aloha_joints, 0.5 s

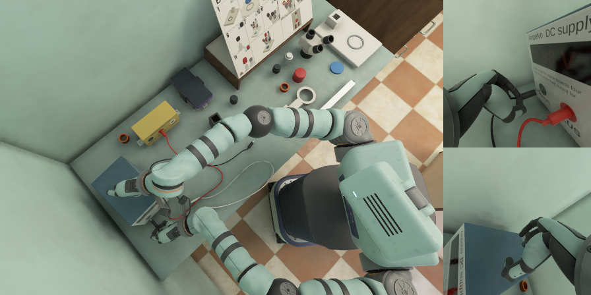R joints 123 37 -84 45 -131 68 -150, 824 -109 186, 28 -2 -96, 96 -7 29, 33, tips 13 8 92, 13 71 93, 5 36 63. L joints 125 25 -114 66 -147 70 -56, 776 2 41, 54 -26 -80, -70 -66 -26, 0, tips 14 -31 91, 16 -45 92, 6 -37 57. Torso joints 92. Base. Camera 570 -12 940, -4 -26 -96, -99 11 1
[2.188, 0.434, -1.992, 1.155, -2.564, 1.214, -0.970, 0.00, 0.014, -0.031, 0.091, 0.016, -0.045, 0.092, 0.006, -0.037, 0.057, 2.155, 0.641, -1.464, 0.792, -2.278, 1.179, -2.619, 0.41, 0.013, 0.008, 0.092, 0.013, 0.071, 0.093, 0.005, 0.036, 0.063, 0.092, 0.000, 0.000, 0.000]

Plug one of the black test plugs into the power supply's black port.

[2.182, 0.417, -1.987, 1.123, -2.555, 1.207, -0.984, 0.00, 0.015, -0.034, 0.089, 0.016, -0.041, 0.090, 0.006, -0.037, 0.057, 2.155, 0.641, -1.464, 0.792, -2.278, 1.179, -2.619, 0.41, 0.013, 0.008, 0.092, 0.013, 0.070, 0.093, 0.005, 0.036, 0.063, 0.092, 0.000, 0.000, 0.000]
